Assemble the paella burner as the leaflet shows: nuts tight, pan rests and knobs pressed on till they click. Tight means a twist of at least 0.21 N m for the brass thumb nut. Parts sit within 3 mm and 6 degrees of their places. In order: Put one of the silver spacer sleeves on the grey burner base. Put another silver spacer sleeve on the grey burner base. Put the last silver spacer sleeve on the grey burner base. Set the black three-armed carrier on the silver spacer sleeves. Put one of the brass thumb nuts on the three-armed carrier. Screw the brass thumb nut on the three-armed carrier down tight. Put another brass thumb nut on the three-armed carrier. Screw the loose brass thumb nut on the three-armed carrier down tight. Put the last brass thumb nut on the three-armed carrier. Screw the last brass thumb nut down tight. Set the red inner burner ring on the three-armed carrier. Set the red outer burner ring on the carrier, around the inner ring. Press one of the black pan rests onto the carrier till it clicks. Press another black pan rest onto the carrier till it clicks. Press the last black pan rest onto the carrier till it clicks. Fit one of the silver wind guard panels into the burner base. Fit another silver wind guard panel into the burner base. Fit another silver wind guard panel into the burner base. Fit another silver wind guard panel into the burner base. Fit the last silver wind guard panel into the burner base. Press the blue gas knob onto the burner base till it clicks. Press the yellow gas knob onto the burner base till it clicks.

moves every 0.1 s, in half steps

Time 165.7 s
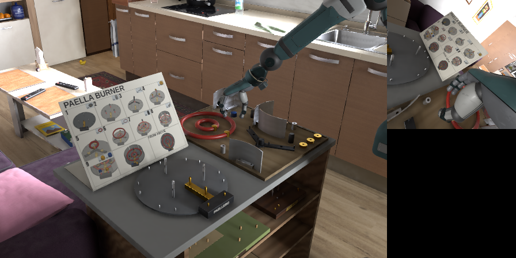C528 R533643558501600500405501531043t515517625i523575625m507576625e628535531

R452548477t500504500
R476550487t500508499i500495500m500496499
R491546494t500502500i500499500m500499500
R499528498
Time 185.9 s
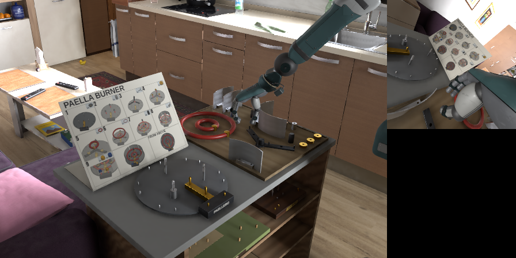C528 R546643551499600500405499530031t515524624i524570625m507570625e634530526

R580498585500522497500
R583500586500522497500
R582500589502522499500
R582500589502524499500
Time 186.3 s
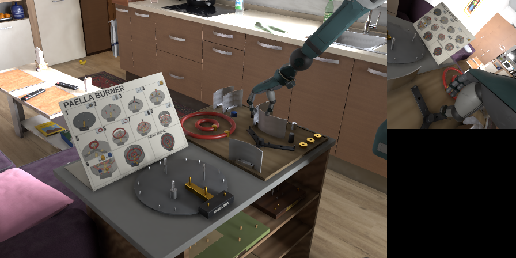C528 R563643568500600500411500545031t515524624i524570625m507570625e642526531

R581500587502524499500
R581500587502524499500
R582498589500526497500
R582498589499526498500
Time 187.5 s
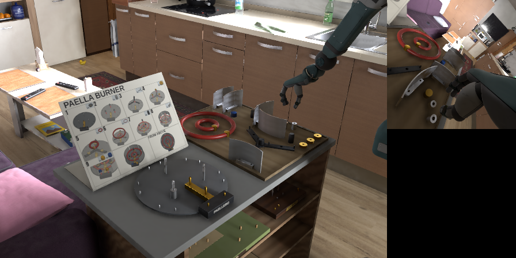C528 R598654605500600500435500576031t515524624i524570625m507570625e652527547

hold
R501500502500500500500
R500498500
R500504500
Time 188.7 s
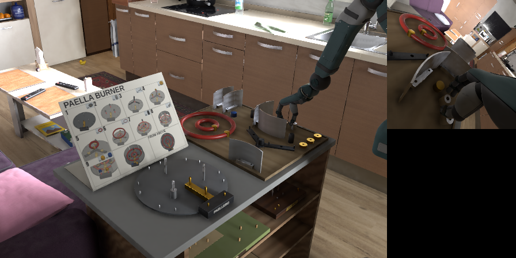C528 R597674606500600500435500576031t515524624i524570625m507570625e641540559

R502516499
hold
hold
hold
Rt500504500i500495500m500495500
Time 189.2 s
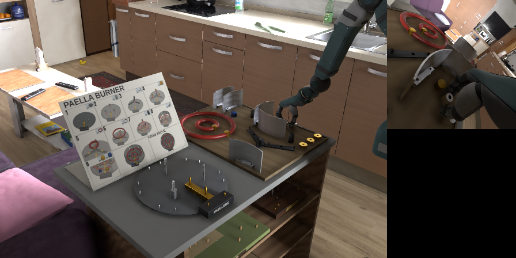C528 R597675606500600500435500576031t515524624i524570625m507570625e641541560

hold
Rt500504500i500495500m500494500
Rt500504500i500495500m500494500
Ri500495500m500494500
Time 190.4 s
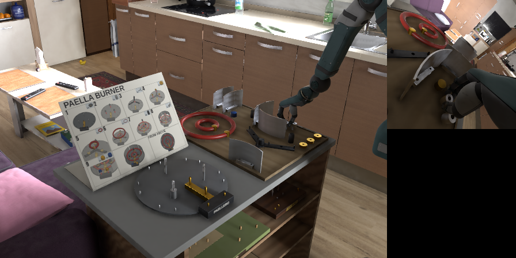C528 R597675606500600500435500576012t516532624i524560625m506558625e641541560

Rt500511497
hold
R498496501
R500474500
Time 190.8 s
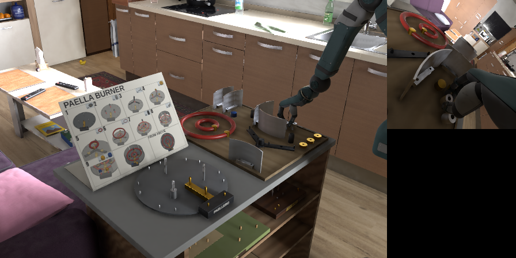C528 R597675606500600500435500576012t515532624i524560626m506558625e641541560

R500448500
R500422500
R499408498
R493400493500498500500
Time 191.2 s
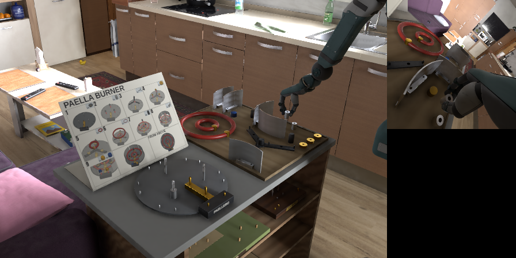C528 R597660606500600500435500576012t515532624i524560626m506558625e647532552

R484400484500494500500
R463420462500488500500
R442450438499482498500
R427476424499476498500
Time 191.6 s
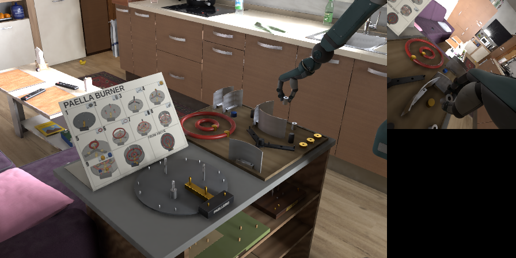C528 R590644598500600500429500571012t515532624i524560626m506558625e653524540

R421492419500474500500
R421500416498474501500
R420502415498476501500
R419502413498476501500
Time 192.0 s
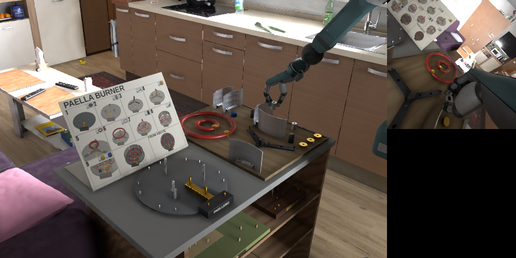C528 R574643582501600500418500557012t515532624i524560626m506558625e648524535

R419502413498476501500
R420502412500476500500
R420500412500476500500
R419500413498478501500i498492497m500495498
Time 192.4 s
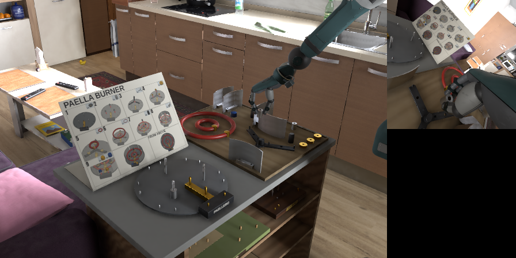C528 R558643565501600500409501541012t515532624i524560626m506558625e641526531

R419502413498478501500
R422502413500478503500
R420500412500478503500
R422500413498480501500
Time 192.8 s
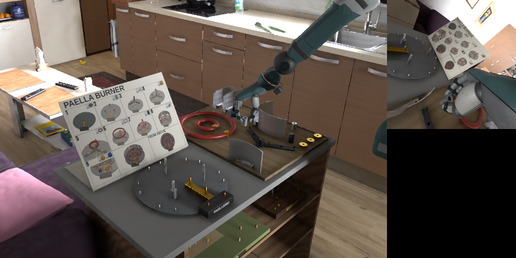C528 R542643548500600500404500527012t515532624i524559625m506558625e633530526

R422500413498482501500
R423502415498482501500
R423500415500482500500
R423500415500484500500
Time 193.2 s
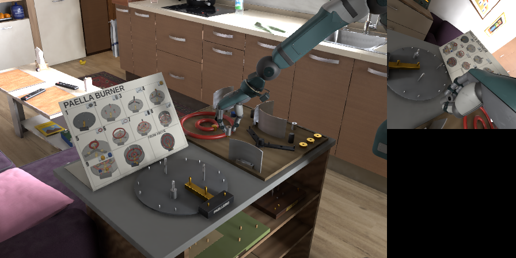C528 R528643533501600500401501515012t515532624i524559625m506558625e624537521

R424502417500484503500
R430508422500486503500
R440516432500488503500
R459534453
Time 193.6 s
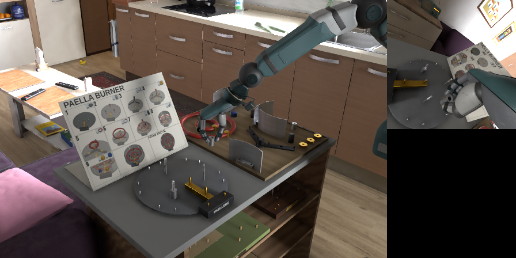C528 R513644517501600500400501504012t515532624i524559625m506558625e615545515

R476548473498496501500
R491550487
R498540494t500508498i499495498m501497499
R502524499
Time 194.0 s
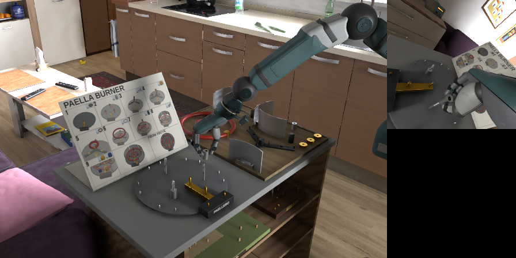C528 R508654511501600500400501502012t515532624i524559625m506558625e610552514

hold
hold
hold
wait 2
R498502501
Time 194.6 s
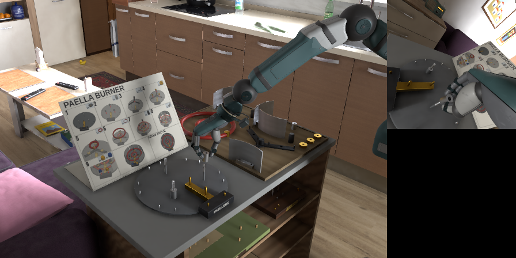C528 R508655512500600500400500502013t515531624i524559625m507558626e610552514

R498506501
R498508501
R497506502
R497506502
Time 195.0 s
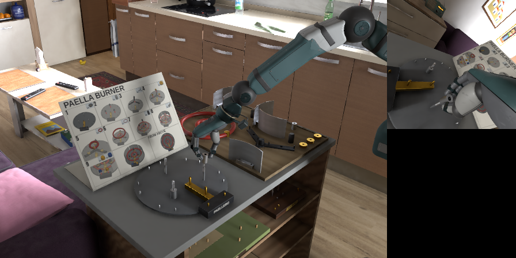C528 R508657512500600500400500502013t515531624i524559625m507558626e609554514

R498506501500500500500
R498508501
R500510500
R500512500
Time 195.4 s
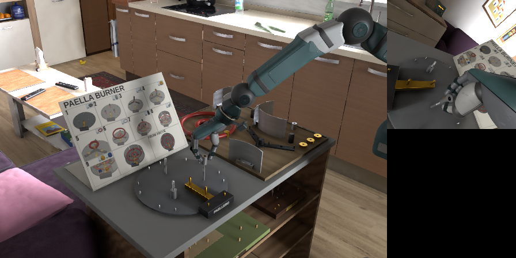C528 R507659512500600500400500502013t515531624i524559625m507558626e608555514

R500512500
R500512500
R500512500
R500512500
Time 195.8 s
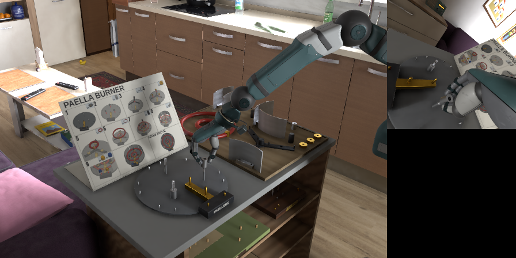C528 R507661512500600500400500502013t515531624i524559625m507558626e607556514

R503510500
R503510500
R500510500
R500512500
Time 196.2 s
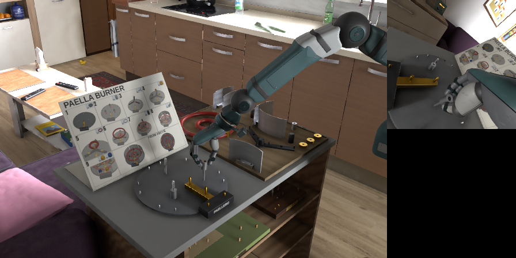C528 R507664512500600500400500502013t515531624i524560625m507558626e607557514

R500512500
R501512502
R501512502
R501512502
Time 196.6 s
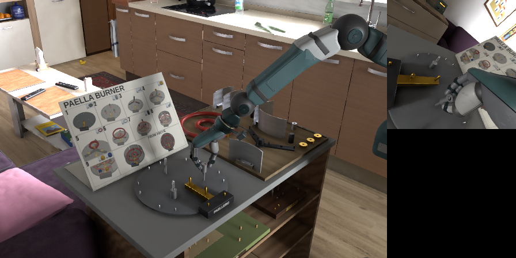C528 R507666512500600500400500502012t515532624i524560625m507558626e606559514

R502512499
R502512499
R500510500t501509498m499495498
R501510502
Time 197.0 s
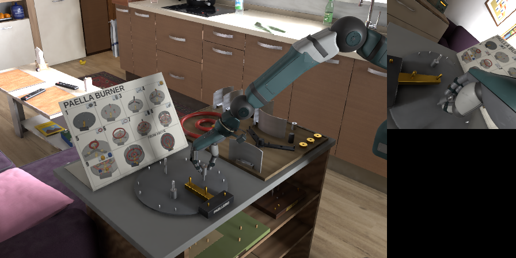C528 R507669512500600500400500502012t515532624i524560625m506558626e605560514

R501510502t501510497i499493498
R500512500
R500512500
R500512500
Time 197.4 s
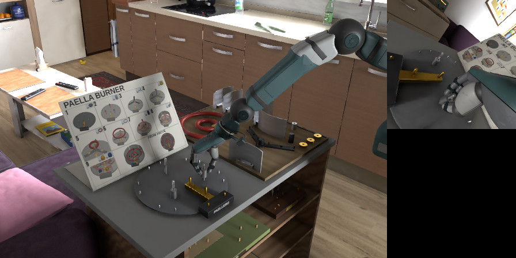C528 R507671512500600500400500502012t515532624i524560625m506558626e604562514

R500510500
R500510500
R500510500
R503512500
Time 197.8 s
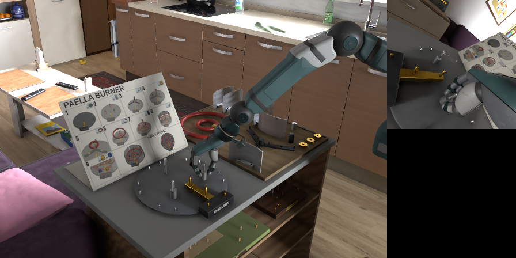C528 R507673512500600500400500502012t515532624i524560625m506558626e603564514

R503512500
hold
R500502500m500494497
Rt501510497i498492497
hold
Rt501508498i498494498m500496498
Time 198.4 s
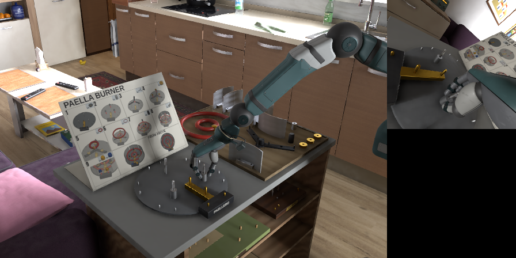C528 R507675512500600500400500502012t515532624i524559625m506558625e603564514

Rt500503500i500498500m500499500
Rt500499500i500501500m500501500
Rt500497500i500503500m500503500
Rt500495500i500505500m500505500
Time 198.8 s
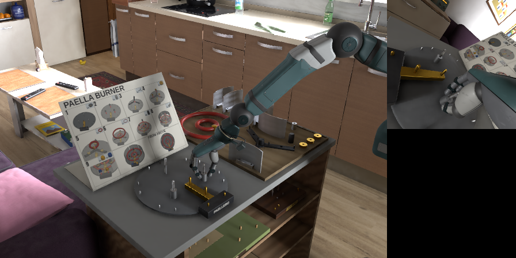C528 R507675512500600500400500502017t515530624i524562625m506560625e603564514

Rt500490500i500511500m500513500
Rt500494500i500508500m500511500
Rm500506500
hold
hold
Ri500499500
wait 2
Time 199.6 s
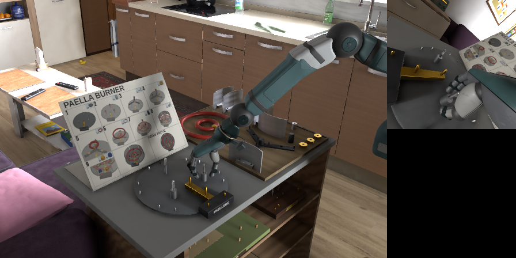C528 R507675512500600500400500502033t515523624i524570626m506571626e603564514

R500476500
R500450500
R501428502
R501418502
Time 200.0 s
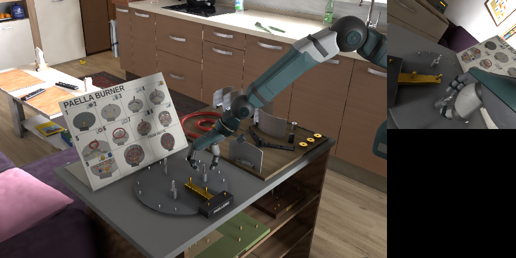C528 R507666512500600500400500502033t515523624i524570626m506571626e606559514

R500412500
R500412500
R500420500
R500434500
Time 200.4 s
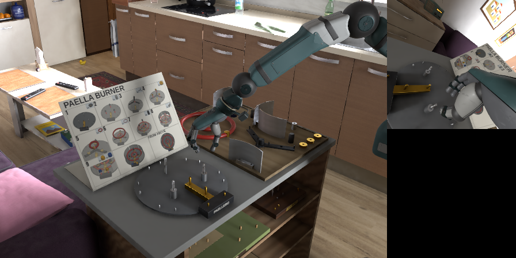C528 R507650512500600500400500502033t515523624i524570626m506571626e612550514

R500460500
hold
hold
hold
